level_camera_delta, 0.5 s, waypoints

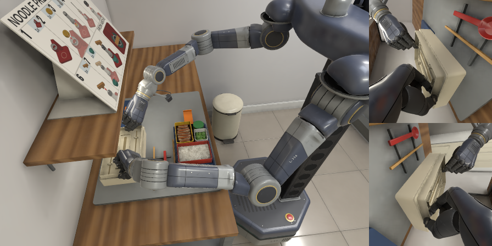R -265 622 594, -71 71 -7, 10 0 -100, 0, tips 17 41 122, 18 53 123, 6 45 63, -10 42 56, -22 41 51. L -245 623 382, -71 70 -7, 10 0 -99, 0, tips 16 -41 122, 18 -53 124, 7 -45 63, -10 -43 56, -22 -42 51. Base. Camera 1534, -4 72 70, 100 5 0

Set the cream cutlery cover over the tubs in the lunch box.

R601481530500500500500t501521490i502479489m500500500r499500500l500500500 L602480530500500500500t503477489i503521489m500500501r500500500l500500500 B500500500
